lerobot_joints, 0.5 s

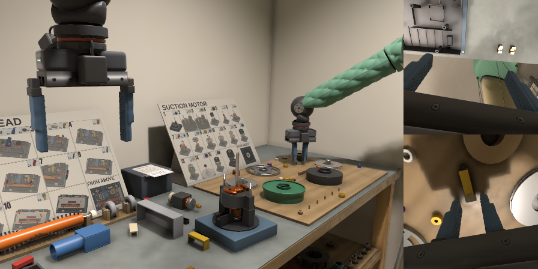R joints 65 55 -98 72 84 -58 48, 793 -567 854, 0 0 -100, -48 -88 0, 29. L joints 50 86 -72 138 71 -77 54, 457 406 1107, 0 0 -100, 0 -100 0, 110. Torso joints 929. Base. Camera -29 580 1204, 77 -61 -18, -62 -79 1
{"right_j1.pos": 64.8, "right_j2.pos": 55.5, "right_j3.pos": -97.9, "right_j4.pos": 71.6, "right_j5.pos": 84.4, "right_j6.pos": -58.3, "right_j7.pos": 47.6, "right_grip.pos": 27, "left_j1.pos": 49.8, "left_j2.pos": 85.5, "left_j3.pos": -72.3, "left_j4.pos": 138.2, "left_j5.pos": 70.8, "left_j6.pos": -77.4, "left_j7.pos": 54.4, "left_grip.pos": 100, "t1.pos": 929.5, "forward.pos": 0.0, "left.pos": 0.0, "turn_left.pos": 0.0}

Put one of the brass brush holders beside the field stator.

{"right_j1.pos": 64.1, "right_j2.pos": 55.0, "right_j3.pos": -97.7, "right_j4.pos": 70.9, "right_j5.pos": 84.3, "right_j6.pos": -57.6, "right_j7.pos": 47.3, "right_grip.pos": 27, "left_j1.pos": 49.8, "left_j2.pos": 85.6, "left_j3.pos": -72.3, "left_j4.pos": 138.3, "left_j5.pos": 70.8, "left_j6.pos": -77.4, "left_j7.pos": 54.4, "left_grip.pos": 100, "t1.pos": 929.5, "forward.pos": 0.0, "left.pos": -0.1, "turn_left.pos": 0.0}
